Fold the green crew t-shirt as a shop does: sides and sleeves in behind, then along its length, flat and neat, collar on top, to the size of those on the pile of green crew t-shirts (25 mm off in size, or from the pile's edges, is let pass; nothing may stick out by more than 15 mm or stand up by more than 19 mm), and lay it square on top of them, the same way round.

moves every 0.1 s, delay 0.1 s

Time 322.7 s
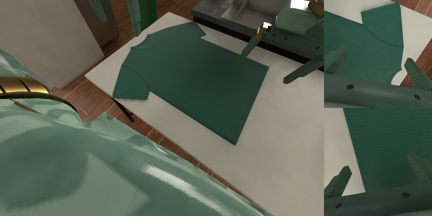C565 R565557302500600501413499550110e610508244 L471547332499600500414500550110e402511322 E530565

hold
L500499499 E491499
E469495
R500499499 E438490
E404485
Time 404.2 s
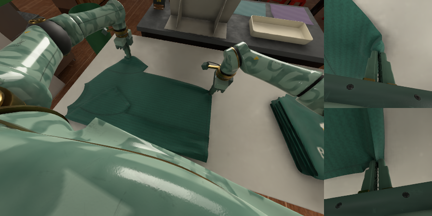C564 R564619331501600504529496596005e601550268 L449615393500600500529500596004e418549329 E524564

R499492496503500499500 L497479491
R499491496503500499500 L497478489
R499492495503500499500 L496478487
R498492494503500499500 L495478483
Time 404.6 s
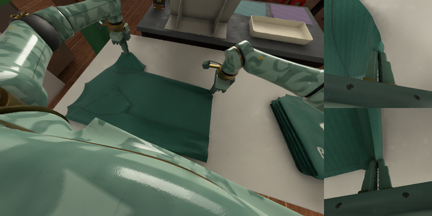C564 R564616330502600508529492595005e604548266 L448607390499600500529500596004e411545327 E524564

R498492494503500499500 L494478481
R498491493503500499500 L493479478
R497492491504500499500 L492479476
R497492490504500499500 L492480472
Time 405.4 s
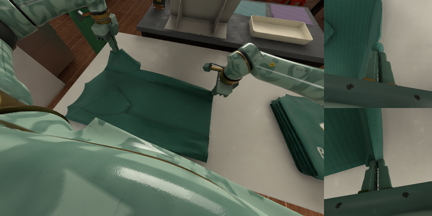C564 R561610323505598518528481594005e610545261 L442590369500600501528499596004e392537314 E524564

R496496488504500499500 L489490463
R496497487504500498500 L489494462
R496497487504500498500 L489497462
R496498487504500499500 L488500462
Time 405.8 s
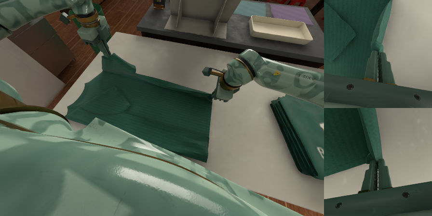C564 R560609318507597524528475593004e612544259 L437587354500600501529499596004e382536304 E524564

R496500487504500499500 L489502463
R497501488504500499500 L490504464
R497502489504500499500 L490507466
R497503489503500499500 L490510468
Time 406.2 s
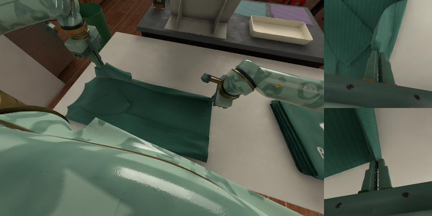C564 R558609313509595530527469591004e614545257 L433588338500600501528499596004e375534292 E524564

R497503489503500499500 L490512469
R497504490503500499500 L491513472e489500476
R497504491504500499500 L492514475
R497505492504500499500 L494515477
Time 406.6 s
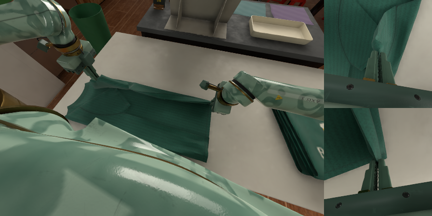C564 R557610309510593534527464589004e615546255 L429593326500600500528500596004e370534282 E524564

R498506493503500499500 L494517479
R498505494503500499500e499497502 L495516482
R498505495503500499500e499494503 L495516484
R499505496502500499500e498495503 L496516487
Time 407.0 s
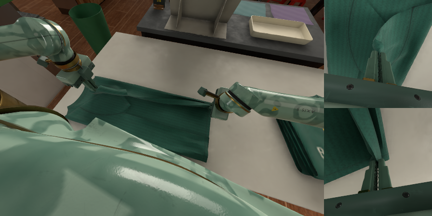C564 R556613306511591540526459587004e615546256 L426601317500600500528500596004e368533275 E524564

R499505496502500499500e498497503 L496516489
R499505496502500499500e499499502 L497515491
R499505497502500499500e499499502 L498513492
R499504498502500499500e498495504 L498512494
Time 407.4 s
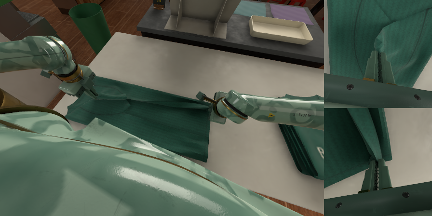C564 R556615304513590542526456586004e614545257 L425607313500600500528500596004e368533273 E524564

R500503498e497491505 L498511495
R500502499501500500500e499492503 L499506497
hold
hold
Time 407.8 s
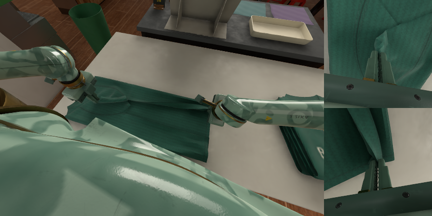C564 R556616304513589544526454585004e614543258 L424611312500600500528500596004e368533272 E524564

hold
L500500500
hold
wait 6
R500501499 L499505499499500500500
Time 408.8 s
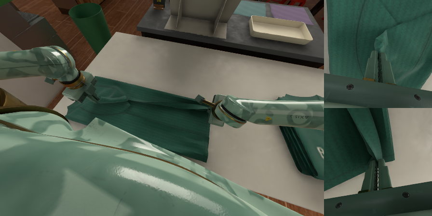C564 R556616304513589544526454585004e614543258 L424611312500600500529500596004e368533273 E524564

R500502498 L499511497
R500502498 L499514497499501500500
R500502499499500500500 L499512497499501501500
R499502499 L500510498499500501500
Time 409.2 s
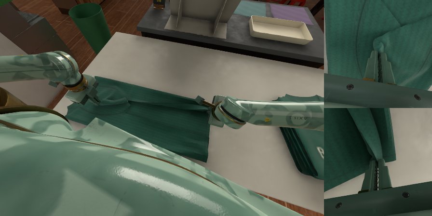C564 R556617303513589543526455585004e614543258 L424616311499600498529502596004e368534275 E524564

R499502499 L500509498
R500502499499500500500 L500507498499500500500
R500501499499500500505 L499504499499500500507
R500501499496500501500 L500502500499500500500
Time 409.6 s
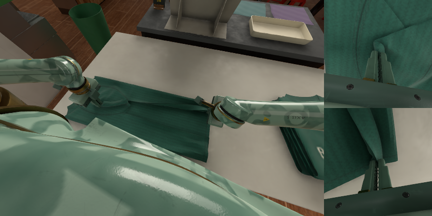C564 R556618303513590542526456586006e613544258 L424619310499600497529503596012e369534277 E524564

R500501500493500503512 L500501500499500500510
R500500500491500503500
R500500500491500503509 L500499499500500500511
R500499500491500503500
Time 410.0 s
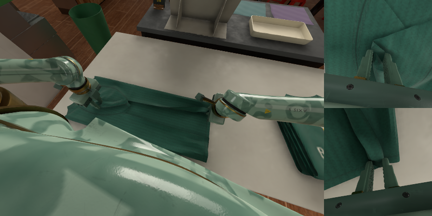C564 R555619303509595530527469591027e614543258 L424619310499600496529504596033e369534277 E524564

R500500499491500503509 L500500500499500500511
R500500500491500503500
R500500500491500503500
R500499500
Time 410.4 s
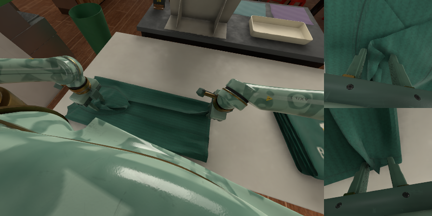C564 R556619303505598518528481594036e613543259 L424619310499600495529505596044e369534278 E524564

hold
hold
hold
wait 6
R500501498496500501500 L501501499499500501500
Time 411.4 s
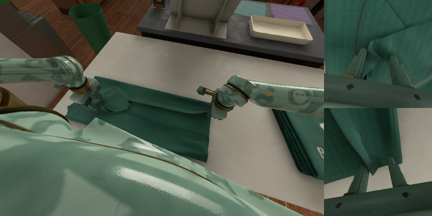C564 R556619303505598517528483594036e613543259 L424620310499600495529505595044e369534278 E524564

R499502495493500502500 L502502498
R498502494492500502500 L502502497499499501500
R498502494492500502500 L502502495499499501497
R498501493494500502500 L500501494498500501500
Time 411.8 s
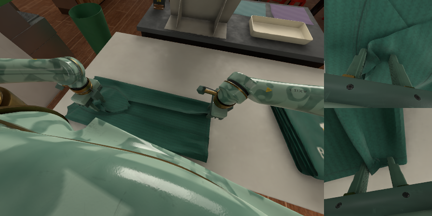C564 R555620301502600506529493596036e612543260 L425620309497600493528507596041e370535280 E524564

R498501493497500501500 L499500493496500501497
R498500493498499500500 L498499492496500501500
R497500492498500500500 L497499491496500501497
R497500491498500501500 L497499490496500501500
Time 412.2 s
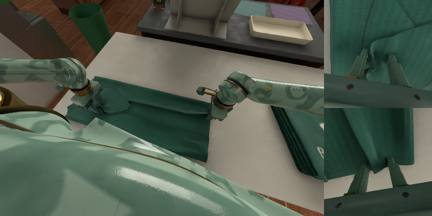C564 R554620298501600502528497596036e612543259 L424620306496599488528513595035e370534280 E524564

R497500491498500501497 L497500490496500501497
R497500492 L497500489496500501500
R497500492499500500500 L496499489496500501500
R497500491499500500500 L496499489496500501500
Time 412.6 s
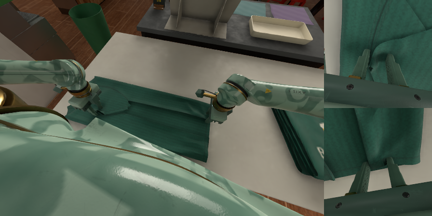C564 R553620294500600500528500596033e613544259 L422620301494598482528519594032e369534279 E524564

R497500490498500501500 L497499489496500502497e498502497
R497500490498500501497 L497500490496500502508
R497500491499500500508 L497500490497500501497
R497500491499500500500 L496500489497500501500
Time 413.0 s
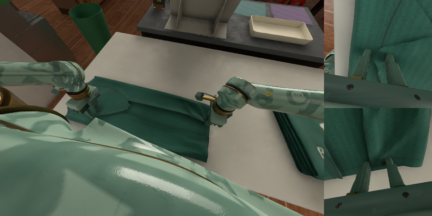C564 R552620291500600498528502596031e613544258 L421620297493597477528524593026e369534278 E524564

R497499490499500500497 L496499489496500501500
R497499490499500500500 L497499491496500501500
R497499491499500501500 L498499492497500501500
R497498492 L498497493497500501500
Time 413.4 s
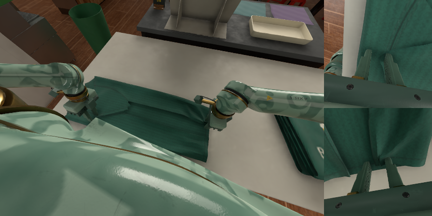C564 R550620287499600497528503596028e614544258 L420620293491596472527529592026e369534277 E524564

R497496492498500500500 L498495493496500501500
R497493493498500500500 L498493495496500501500
R497491495499500500503 L499491497497500501500
R498488497 L500488500
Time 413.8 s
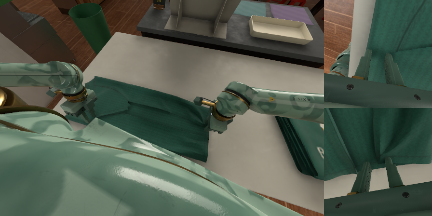C564 R549618284499600495529505596031e614543258 L419617291490594468527534590026e369533276 E524564

R499487499 L501487502501500500500
R499485500 L502485506502500499500
R499482501 L503483510502500499500
R499480501 L504481513502500500500
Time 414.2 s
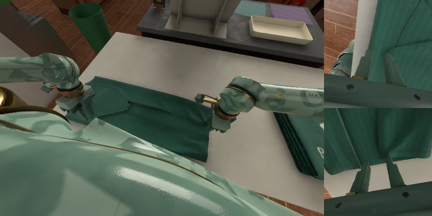C564 R549611284499600495528505596031e614539258 L420611294491595470527532591026e368532275 E524564

R499480501 L504481514502500500500
R499486501 L503488509
L501496503501500500500
hold
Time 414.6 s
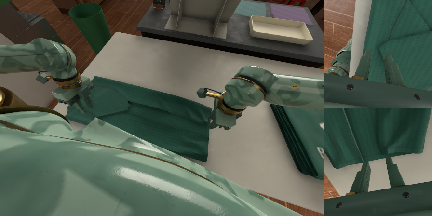C564 R548605284499600495528505596031e614536258 L421606298491595472527530592026e369532276 E524564

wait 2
B499500500
B492503500
B479507500
R498499498500500500500 B465511499
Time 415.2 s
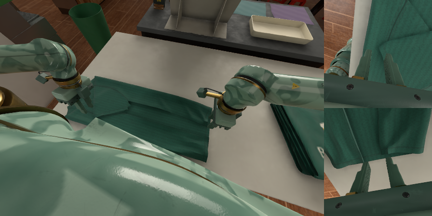C564 R548606284499600494528506596031e612536256 L421605298490595472527530592026e367532274 E524564

R498498497 B455513499
B452514500
B455514500
B465511500
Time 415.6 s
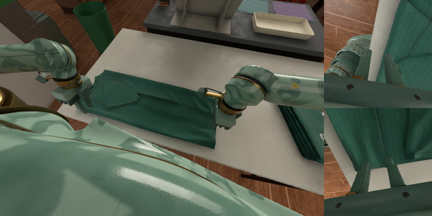C564 R549606285499600495528505596031e614536258 L421606298491596472527530592026e369532276 E524564

B478507499
hold
hold
hold
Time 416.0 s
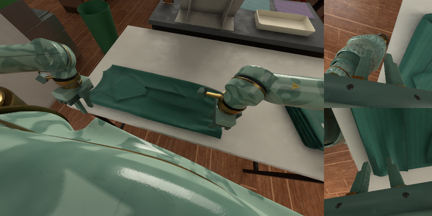C564 R549606285499600495528505596031e614536258 L421606298491596472527529592026e369532276 E524564

hold
hold
hold
hold
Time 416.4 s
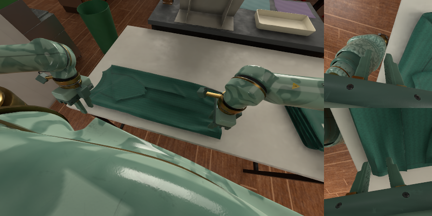C564 R549606285499600495528505596031e614536258 L421606298491596472527530592026e369532276 E524564

R501500500500502500500 L507497504501502499500
R501499499500505500500 L514494509502504499500
R501500499501507500500 L519493513502505499500
R501500500501507499500 L521493514502505499503
